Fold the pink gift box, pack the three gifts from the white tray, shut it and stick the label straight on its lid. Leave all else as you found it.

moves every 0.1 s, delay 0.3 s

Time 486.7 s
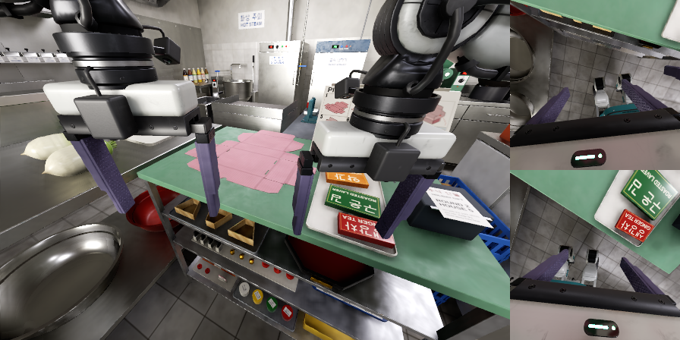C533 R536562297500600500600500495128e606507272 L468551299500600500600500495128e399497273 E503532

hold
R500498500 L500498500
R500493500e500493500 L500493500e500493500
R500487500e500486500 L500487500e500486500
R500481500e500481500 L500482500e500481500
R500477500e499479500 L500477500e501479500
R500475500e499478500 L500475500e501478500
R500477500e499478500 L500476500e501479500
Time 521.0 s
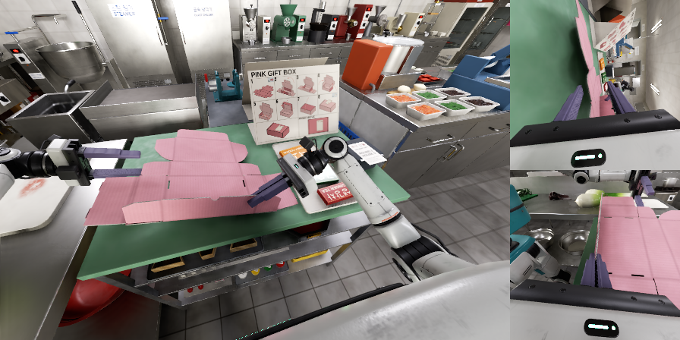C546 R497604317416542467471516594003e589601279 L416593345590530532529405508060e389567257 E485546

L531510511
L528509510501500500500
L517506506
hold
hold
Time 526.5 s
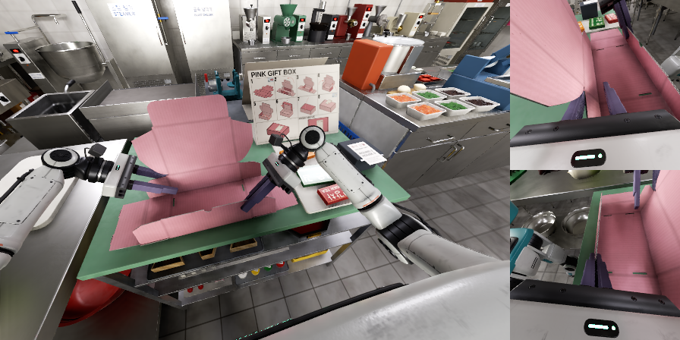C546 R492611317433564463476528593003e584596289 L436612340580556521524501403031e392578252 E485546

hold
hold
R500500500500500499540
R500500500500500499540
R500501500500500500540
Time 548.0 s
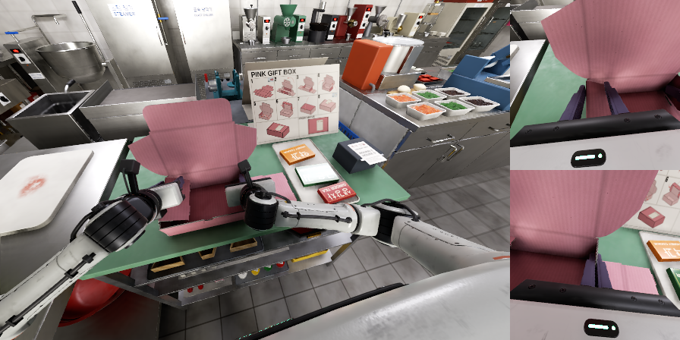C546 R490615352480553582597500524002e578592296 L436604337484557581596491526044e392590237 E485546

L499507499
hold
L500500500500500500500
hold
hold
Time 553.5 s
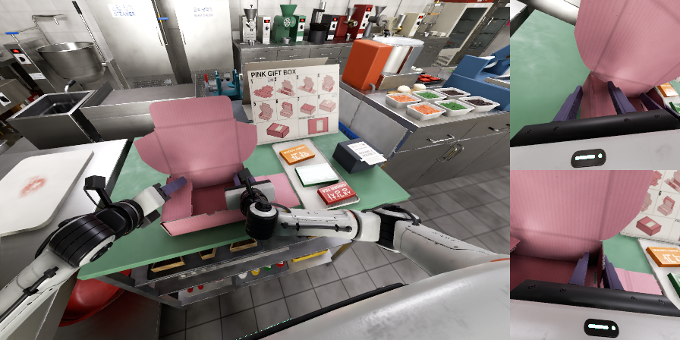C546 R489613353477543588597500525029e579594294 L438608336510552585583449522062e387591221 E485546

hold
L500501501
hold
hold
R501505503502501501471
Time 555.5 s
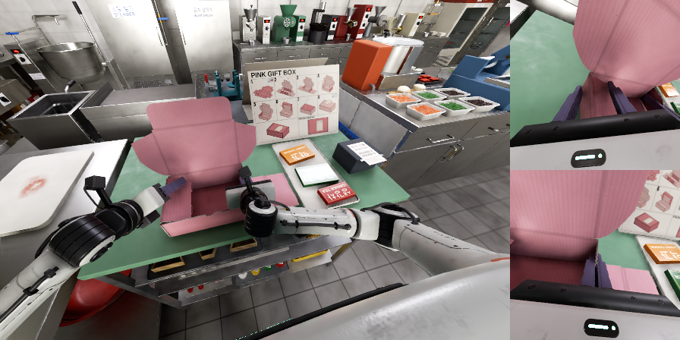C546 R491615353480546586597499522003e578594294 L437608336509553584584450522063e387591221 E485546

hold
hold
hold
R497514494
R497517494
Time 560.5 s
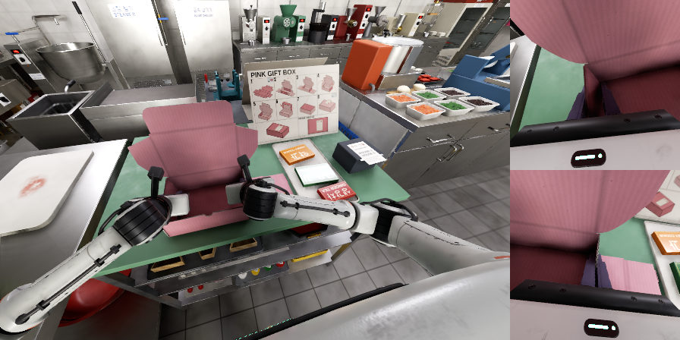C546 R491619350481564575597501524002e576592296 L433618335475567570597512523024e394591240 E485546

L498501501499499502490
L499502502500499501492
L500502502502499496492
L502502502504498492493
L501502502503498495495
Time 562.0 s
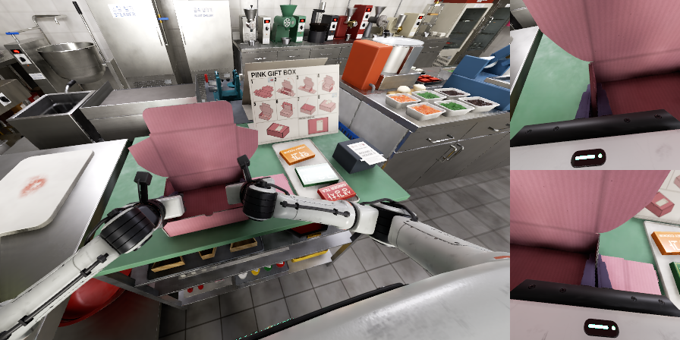C546 R491619350482564575597500524002e577592296 L433618335481563575597500524009e392591235 E485546

L503519501
L503523501505501502500
L503524501
L504522501
L504517501e501505490
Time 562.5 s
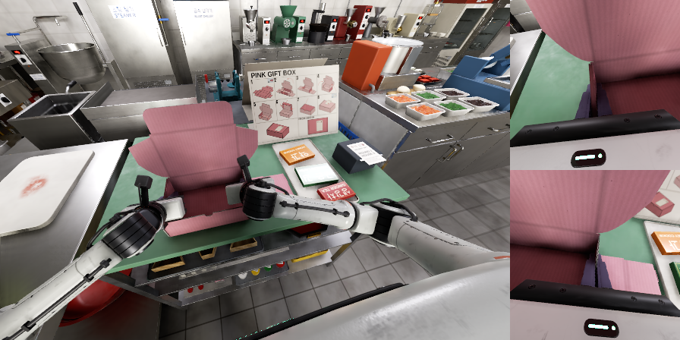C546 R491619351482564575597500524002e576593297 L432618335481561577597500524009e392592234 E485546

L503512501e500504491
L504508502e501504492
L504504502
L504503502
hold
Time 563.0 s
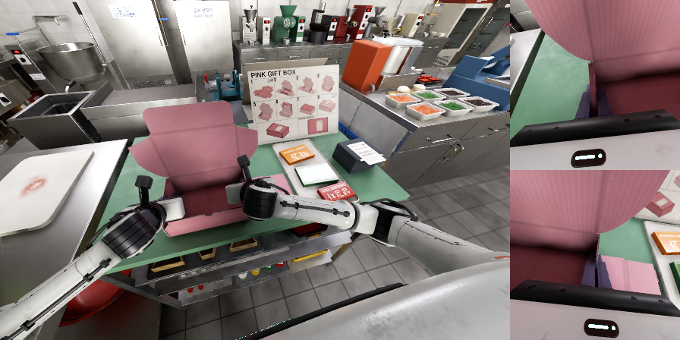C546 R491619351482564575597500524002e576592296 L432619335481562576597500524009e392592234 E485546

hold
L503501502502500501490
L503500502499501500500
L504500502499501500500
hold
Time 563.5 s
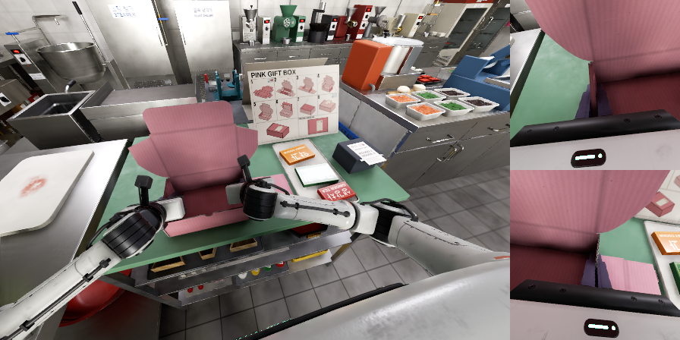C546 R491619350482564575597500524002e577592296 L433619335481562576597500524009e392592234 E485546

L503503502503500500500
L503505502507500501500
L503505503510500503500
L503506503513500503500
L503508503514500504500
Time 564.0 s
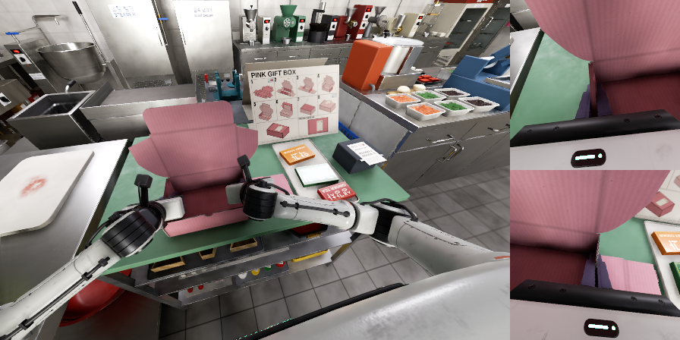C546 R491619350482564575597500524002e577592296 L433619335481563576597500524009e392592234 E485546

L504510503514500503500
hold
L505517500507500502505
hold
hold
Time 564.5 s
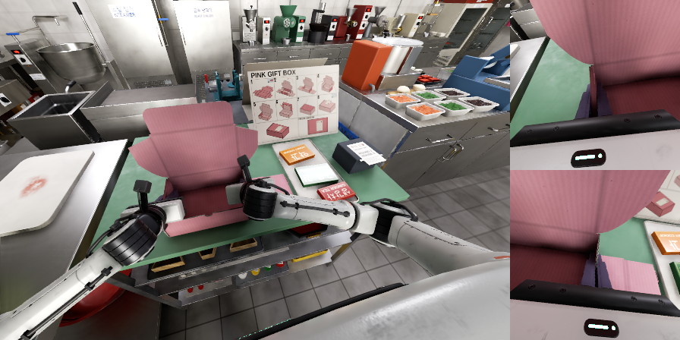C546 R491620350482564575597500524002e576593296 L432617336480555581597501524009e391593231 E485546

hold
L504517500
L504516499502500500500
L504514499498500499500
L504511499496500499500
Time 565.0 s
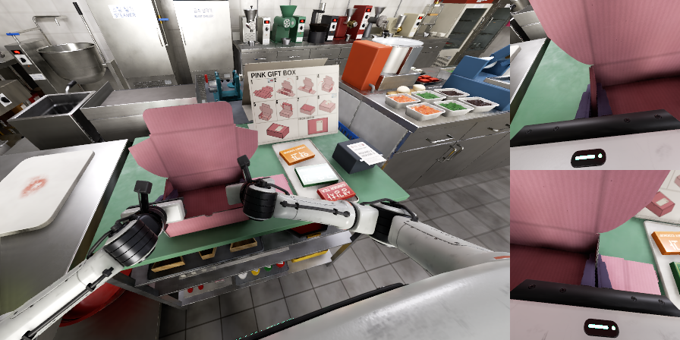C546 R491620350482564575597500524002e576593296 L432616336480555581597501524009e392593231 E485546

L504509500494500499500
L504507500
hold
hold
hold
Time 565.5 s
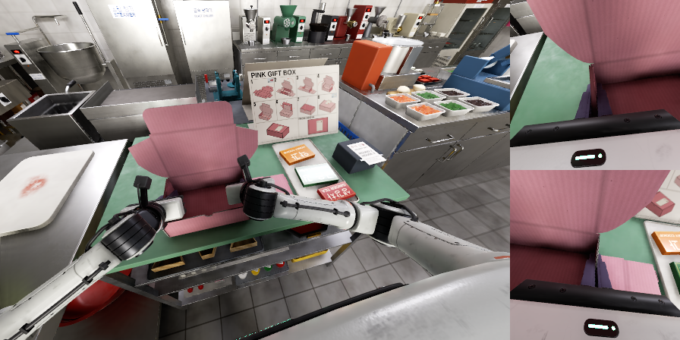C546 R491619350482564575597500524002e577592296 L432617335481560578597500524009e392592233 E485546

R500521493495499498510 L504506501498501500490
R500521493495499498508
hold
hold
hold
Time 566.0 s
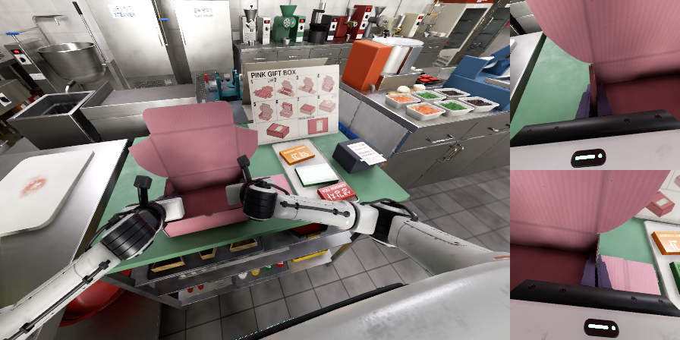C546 R491619350482564575597500524002e577592296 L432617335481560577597501524009e392592233 E485546

hold
R502518496
R502512497 L503506501
R502504497497500499500 L502506501
R501494498502500500500 L501506500
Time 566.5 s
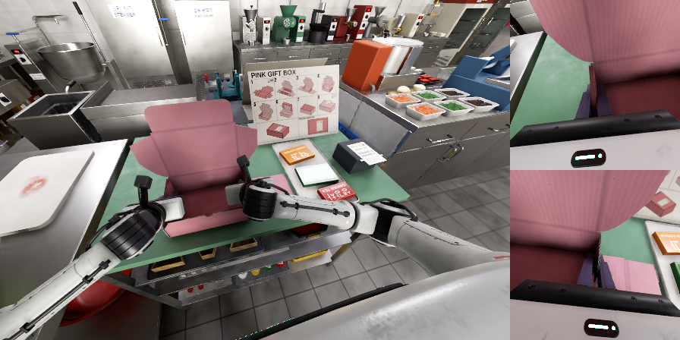C546 R491619350481564574597500525011e576592296 L433617335481560577597501524009e392592233 E485546

R500487499507500502529
R500486499509500503500
R501491499509501503500
R500496499508501502500
R500498500506500501500
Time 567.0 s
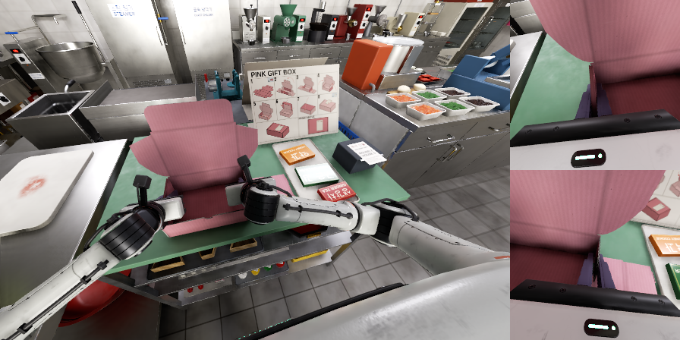C546 R491615348480560577597500525010e577592296 L433617335481561577597500523009e392592232 E485546

hold
R500501501
hold
hold
hold
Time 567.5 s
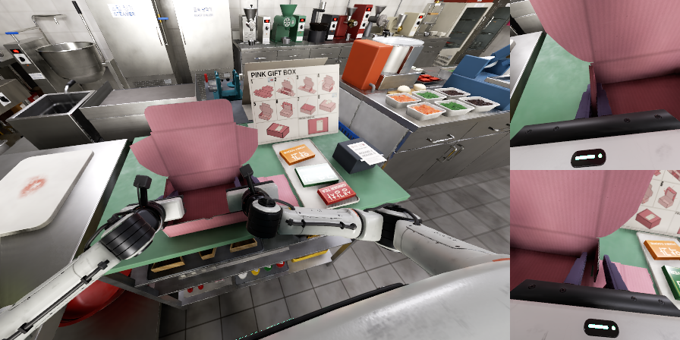C546 R491613348479551583597500524039e579594294 L433617335481560577597500523009e392592232 E485546

hold
hold
R500502501
hold
R500501500
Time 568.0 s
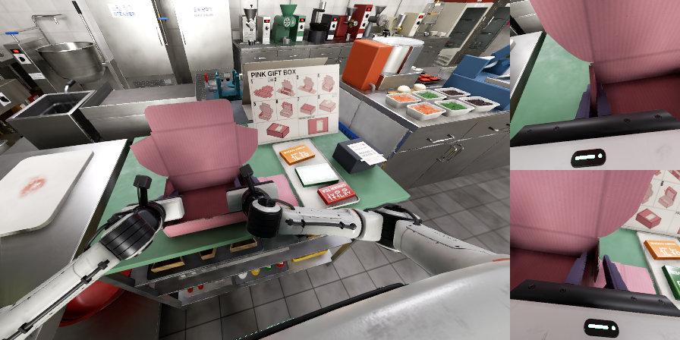C546 R491613348479551583597500524039e579594294 L433617335481560577597500523009e392592232 E485546

hold
R500500500500500500521
R501494500503501501500
R502488499505502502500e501499502
R501491497505501502500
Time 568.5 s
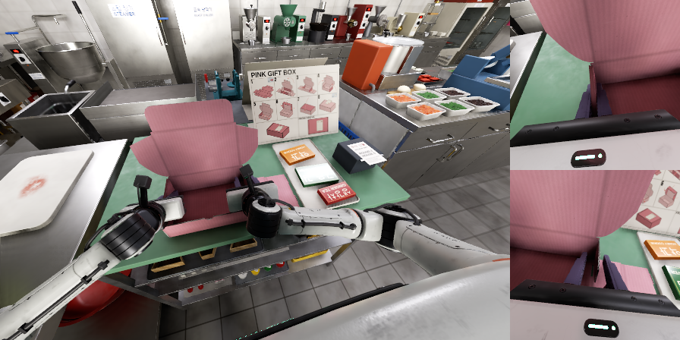C546 R491614348479551583597500524039e579594294 L433617335481560577597500523009e392592232 E485546

R501497496505500501500
R501504497
R500509499502500500484
R499510501501500500500
R500509502500500500469
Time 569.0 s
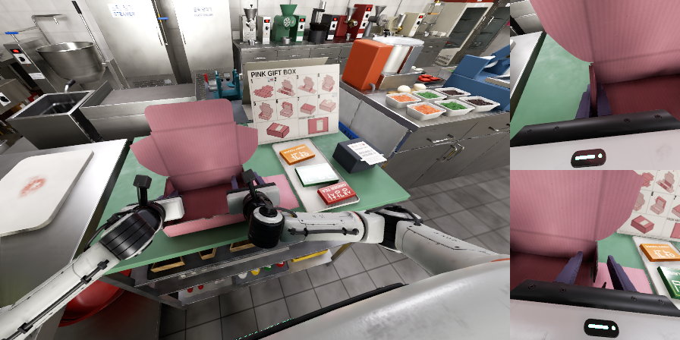C546 R492610347479544587597500523060e579594293 L433617335481560577597500523009e392592233 E485546

R499506503
R499507504500500500492
R499506506
R499506507501500500478
R500505505
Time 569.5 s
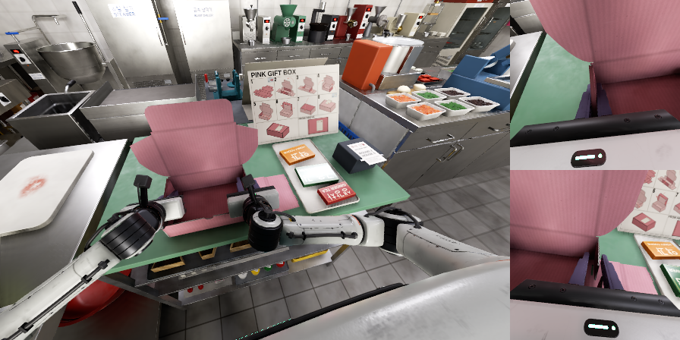C546 R492613347479544587597500523022e580595292 L433617335481561577597500523009e392592233 E485546

L500506499499500500500
hold
hold
hold
R500508502501500500500
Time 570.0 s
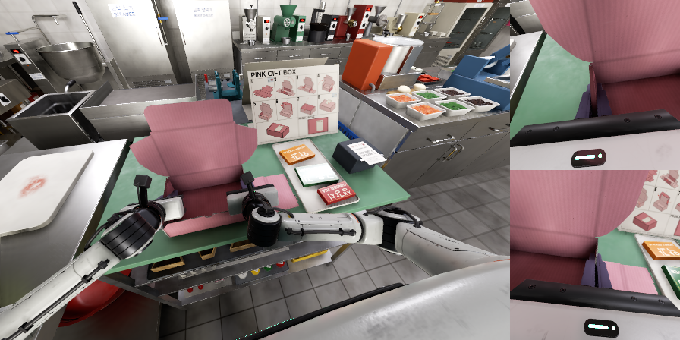C546 R491614349479545587597500523003e579595293 L433617335481561577597500524009e392592233 E485546

R500512502499500500500
R500516501498500499500
R500520501496500499500
R500523500494500498500
R500524500494500498500
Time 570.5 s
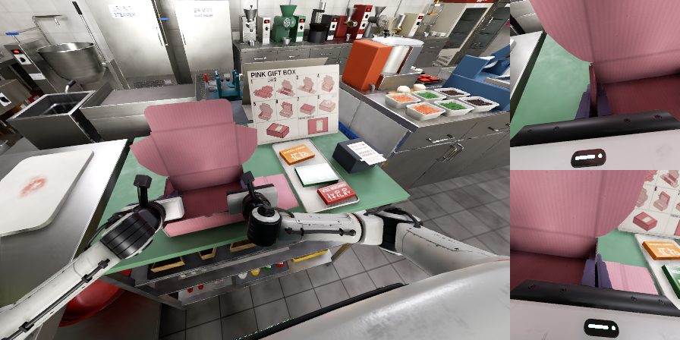C546 R491614349479545587597501523003e579595293 L432617335481561577597500524009e392592233 E485546

R500523499495500499500
R500523498495500499500
R500522498496500499500e501501499
R500521499497500499500
hold
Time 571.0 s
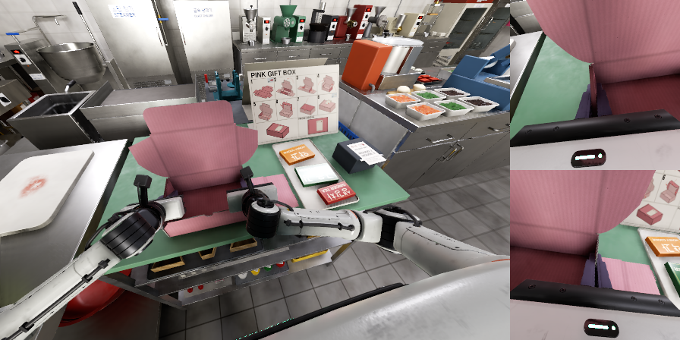C546 R491617349480553583597500523003e579594294 L432617335481561577597500524009e392592233 E485546

R500517500
R500513500
R500509500501500500500
hold
R500508500
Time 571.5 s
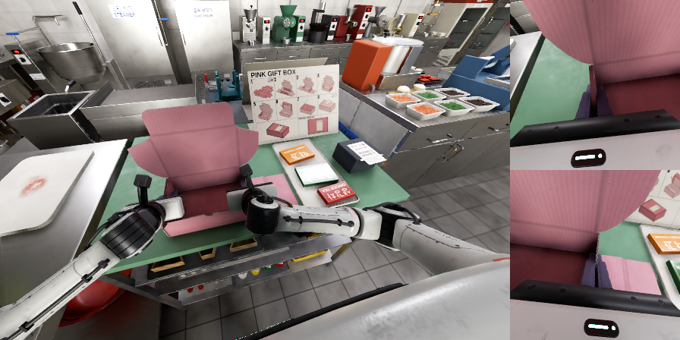C546 R492618348481556580597500523003e578593295 L432617335481561577597500524009e392592233 E485546

hold
hold
L499505499498501501500e497496501
L497505499498501502500
L497505498497501503500
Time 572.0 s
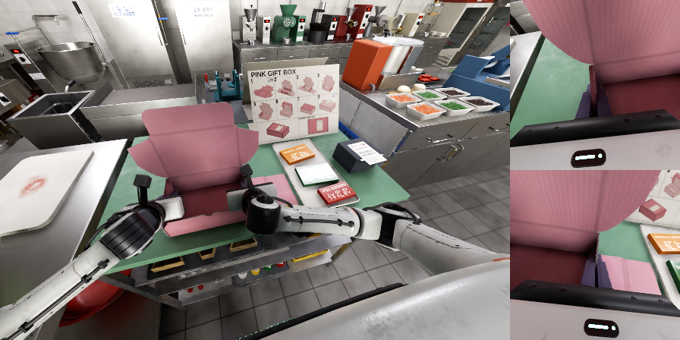C546 R492618348481556580597500523003e578593294 L433617335481561577597500524009e392592233 E485546

L496505498498501504500
L496506498500500504500
L495508499503500504500
L495510500507500505500
L495511500509501505500
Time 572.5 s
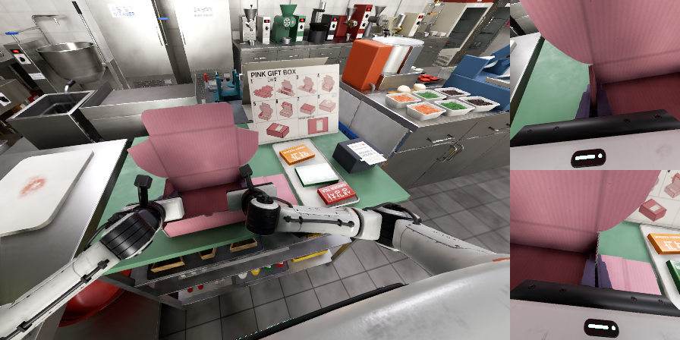C546 R491618348480556580597500523003e578593294 L432617335481561577597502523009e391591233 E485546

L495513500510501505500
L496514500511501505500
hold
hold
hold
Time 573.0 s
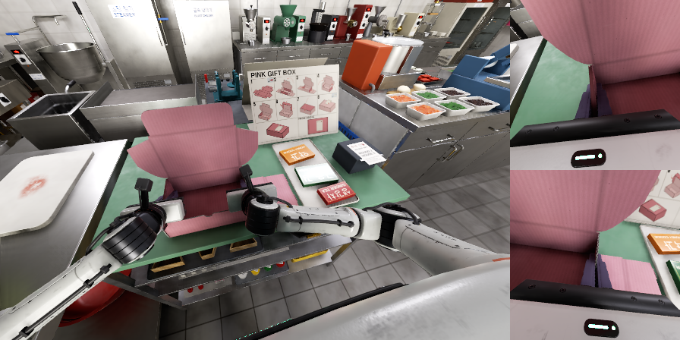C546 R491618348480556581597500524003e578594294 L432617335480557580597503523010e391592232 E485546

L496520499
L496524499506500502500
L496527499504500501500
L496529498
L496529498504500502500
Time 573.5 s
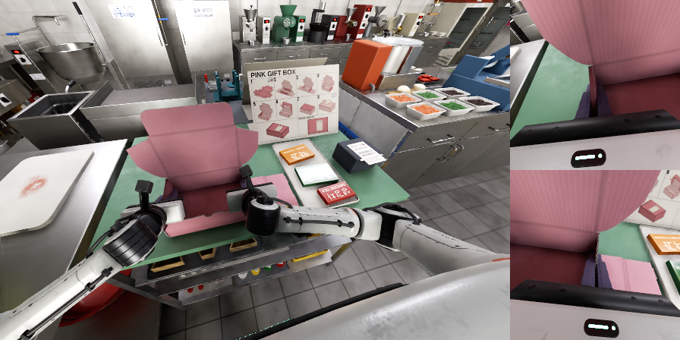C546 R491618348480555581597500523003e578594294 L432616335479555581597504522009e391592232 E485546

hold
hold
L499502502500500500500
hold
hold
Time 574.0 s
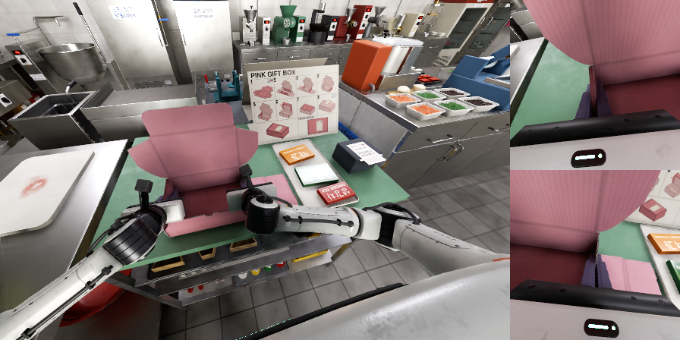C546 R491618349480556580597500523003e578594295 L432617336480556580597502523009e391592232 E485546

hold
hold
L500501501500500500500
hold
hold
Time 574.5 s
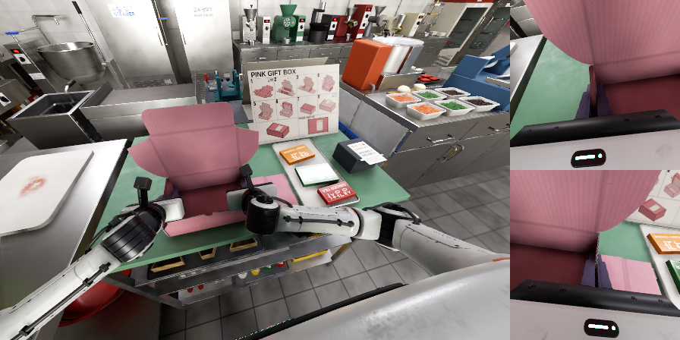C546 R492618348481556580597500523003e578594294 L432617335481558579597501523009e392592232 E485546

hold
L500501501500500500506
hold
hold
hold
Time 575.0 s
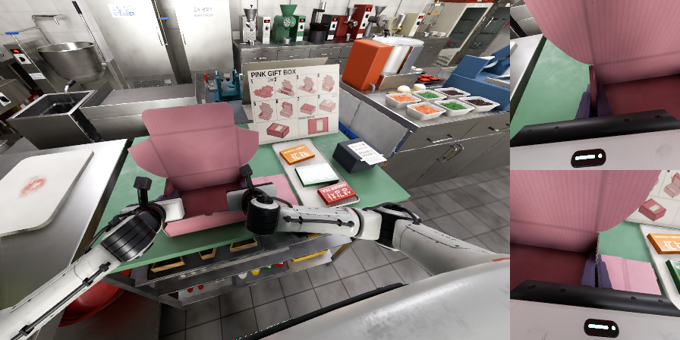C546 R492618348481556580597500523003e578594294 L433617335481559579597501523009e392592232 E485546

hold
hold
L500501501501500501510
L500501501501500501506
hold
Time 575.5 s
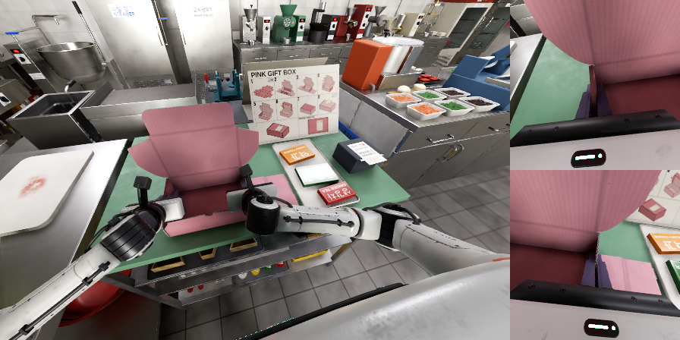C546 R492618348481556580597500523003e578594294 L433617335481559578597501523009e392592232 E485546

hold
hold
L499502501
L498511500
L497527497501500500500
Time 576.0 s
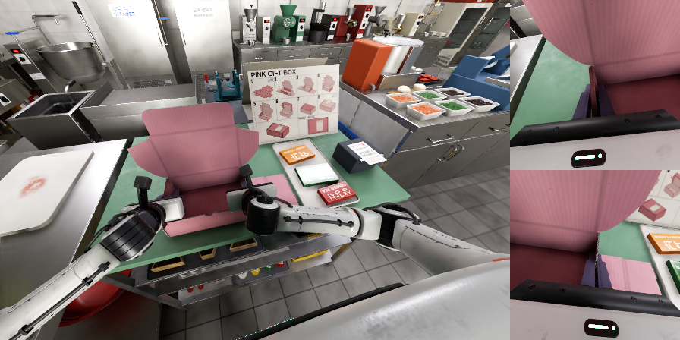C546 R492618348481556580597500523003e578594294 L433617335481559579597501523015e392592232 E485546

L496536495
L495536494
L495533496504499502500
hold
L495532496505499501491
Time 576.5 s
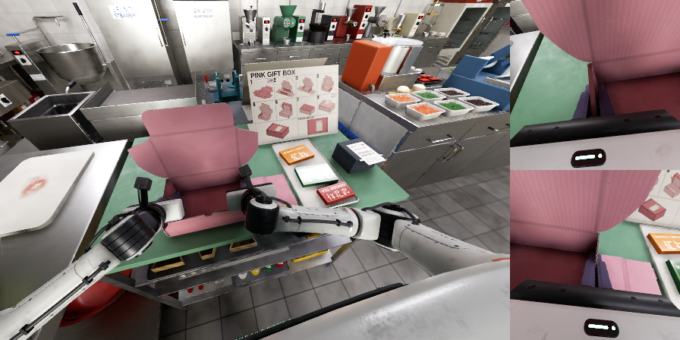C546 R491618348481556580597500523003e577594295 L432619335483561577598500522015e391592232 E485546

hold
L496533496
hold
hold
hold
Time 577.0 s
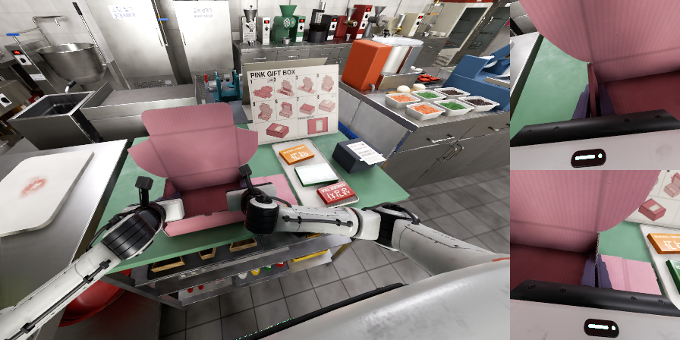C546 R491618348481556580597500523003e577594295 L432619335482561577598502522014e391592233 E485546

L497532496505500500495
hold
hold
hold
L497534496
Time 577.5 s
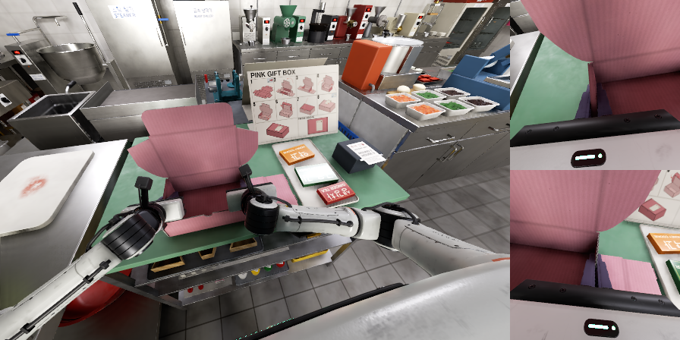C546 R491618348481556580597500523003e577594295 L432619335482561577597501522009e391592232 E485546

L497537496506500501500
L497540496507500500500
L497543496507500499500
R500509501501500500500 L497545496
L497547495505499498500
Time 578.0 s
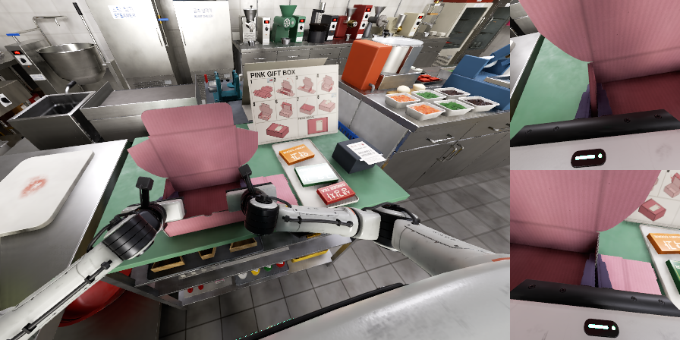C546 R491618348481556581597500523003e577594295 L432619336481560578597503522010e391593233 E485546

L497544495
L497540494503499497500
L497536494502499497500
L497532495501499498500
L497530495
